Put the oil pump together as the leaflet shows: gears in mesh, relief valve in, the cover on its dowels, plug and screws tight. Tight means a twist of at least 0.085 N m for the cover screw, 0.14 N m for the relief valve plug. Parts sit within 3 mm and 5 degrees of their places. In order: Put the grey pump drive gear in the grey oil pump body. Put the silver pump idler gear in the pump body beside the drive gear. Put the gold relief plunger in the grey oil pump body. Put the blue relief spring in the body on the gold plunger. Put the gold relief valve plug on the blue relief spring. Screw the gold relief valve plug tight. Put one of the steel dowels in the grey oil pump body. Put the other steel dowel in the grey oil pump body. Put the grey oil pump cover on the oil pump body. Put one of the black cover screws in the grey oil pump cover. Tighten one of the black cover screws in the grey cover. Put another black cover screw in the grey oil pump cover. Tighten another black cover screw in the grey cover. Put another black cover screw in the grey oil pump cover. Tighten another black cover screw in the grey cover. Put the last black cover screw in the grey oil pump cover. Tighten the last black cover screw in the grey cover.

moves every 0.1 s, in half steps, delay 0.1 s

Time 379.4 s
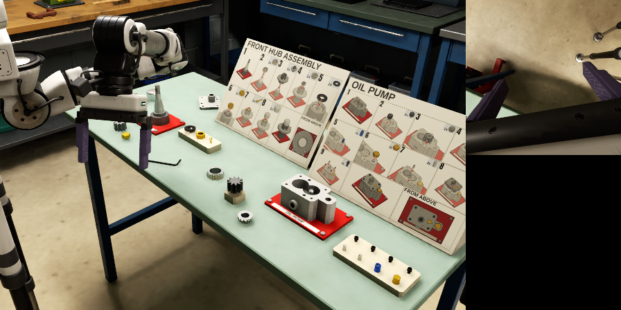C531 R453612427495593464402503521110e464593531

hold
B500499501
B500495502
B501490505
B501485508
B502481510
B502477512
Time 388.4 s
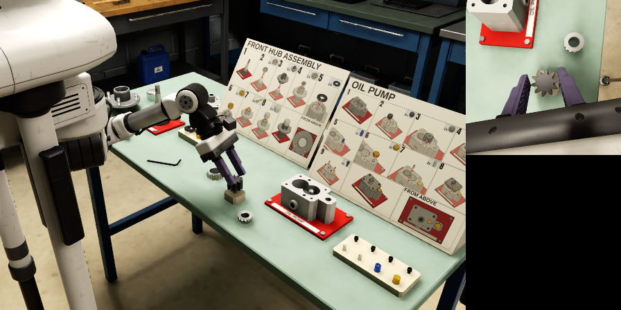C531 R510661493549583473452500413041e403654525

R541442494500482500500
R566448491500472500500
R575458488500466500500
R573466488500464500500
R569472490500464497500e583464514
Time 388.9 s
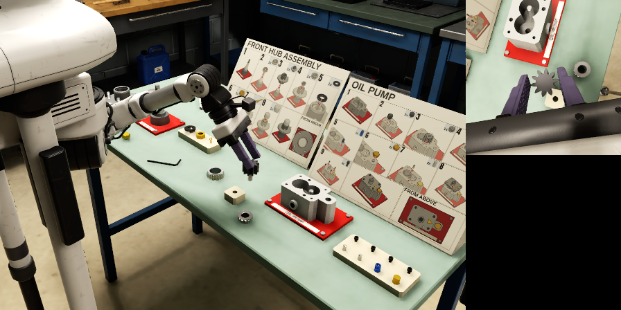C531 R522648492552583483469500405041e419641534

R569476490500464497500
R571482490500464500500
R575484488500464500500
R571492487501470498500
R561500490501478498500
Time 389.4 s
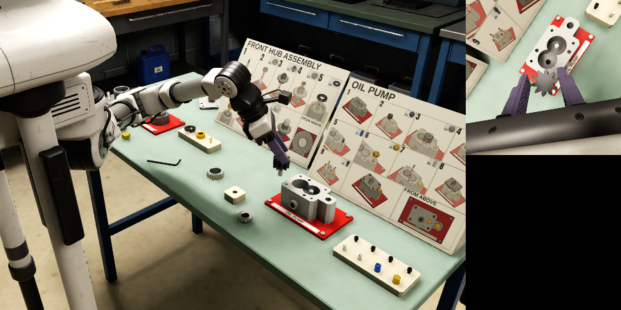C531 R543642489555583502504500400041e446629536

R543506493500486500500
R525508497500492500500
hold
R501500498
hold
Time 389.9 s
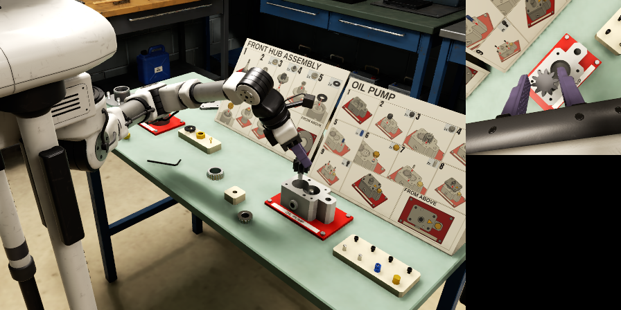C531 R551643487555583507513500401041e453628535

hold
R500512500
R500526500
R500530500
R500528500
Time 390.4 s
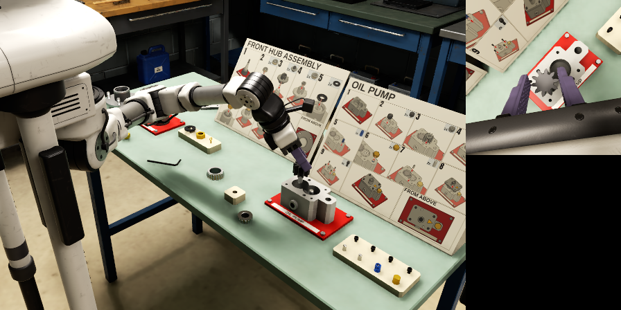C531 R551647487555583507513500401041e452630534

R500524500
R500522500
R498518499
R498516499
R500512500
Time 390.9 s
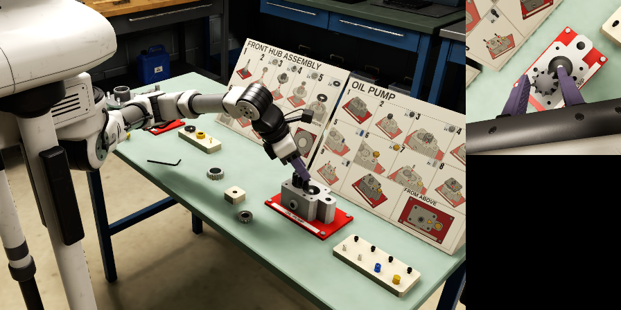C531 R551653487555583507513500401041e450633534

R500510500
R500506500
hold
hold
R500504500
R500510500
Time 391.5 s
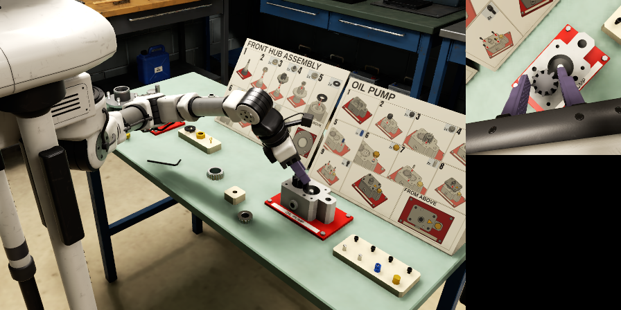C531 R551655487555583507513500401041e450634534

R500514500
R498512499
R498510499
R500508500
R500506500
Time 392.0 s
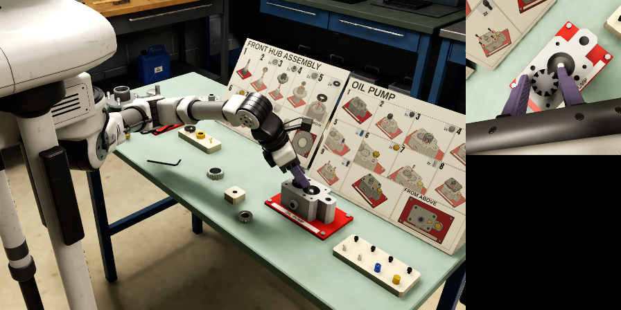C531 R551658487555583507513500401041e449636534

R500502500500500500511
hold
hold
hold
hold
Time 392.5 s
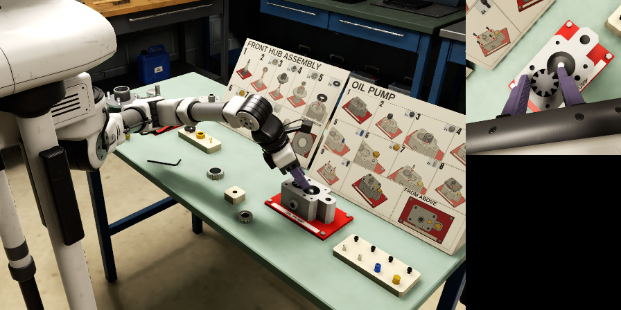C531 R552659487555583507513500401049e449636534

hold
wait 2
R492490507500498500506
R480478515500492500500
R458476533500482500500
R438484550500474500500
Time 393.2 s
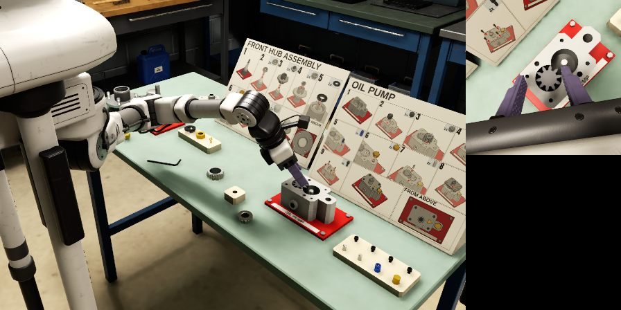C531 R547655491555583511519500402054e446635535

R425490560500466500500
R422494563500462500500e429512506
R423496562500462500500
R427498560500462500500
R429500558500462500500
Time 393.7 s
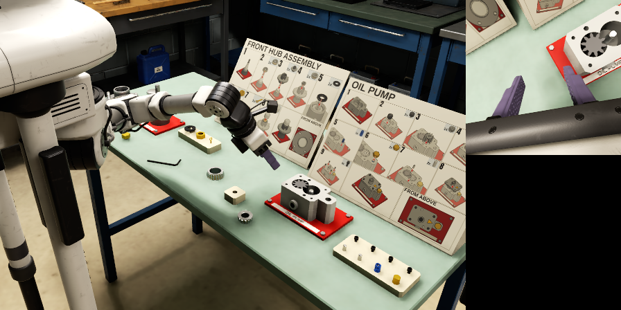C531 R529654505550583526546500411058e431637536

R430500557500460500500e439484500
R430500554502460501500e435464505
R431500552502462501500e433448504
R430502554500462500500e427450499
R428502556500462500500e432448492
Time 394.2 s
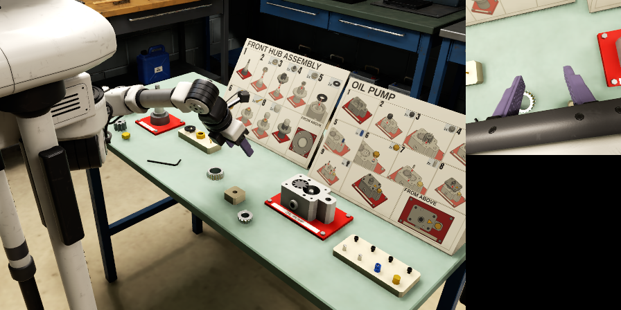C531 R510654519538582542574500432058e414631536

R428502556500462500500e429452490
R426502556502462501500e436468485
R421504558502462501500e432468480
R420504559500462500500e429458474
R415502563503462500500
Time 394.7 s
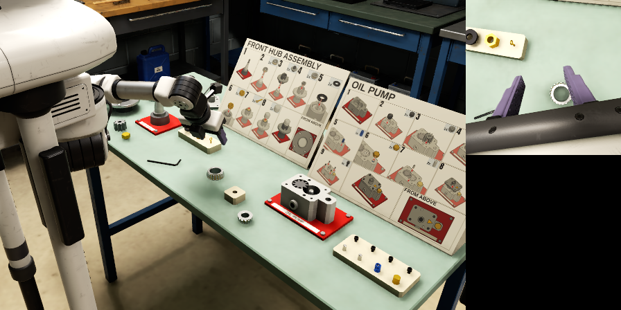C531 R488655535520582553594500465058e391618531

R410504566503462500500
R408506568503464500500
R407506570502468501500
R407506570503470500500
R408506568503474500500
